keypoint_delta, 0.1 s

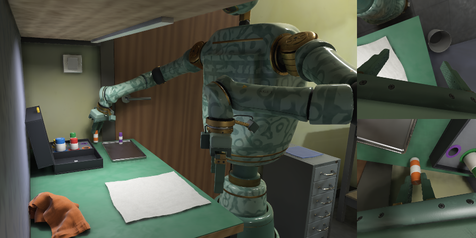R -401 332 1326, -39 89 23, -52 -1 -86, 19. L 103 276 652, -1 100 0, -5 0 -100, 110. Base. Camera 404, 1 19 98, 100 -3 0

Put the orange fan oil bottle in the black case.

R502471480490501488502501495 L500500500 B500500500
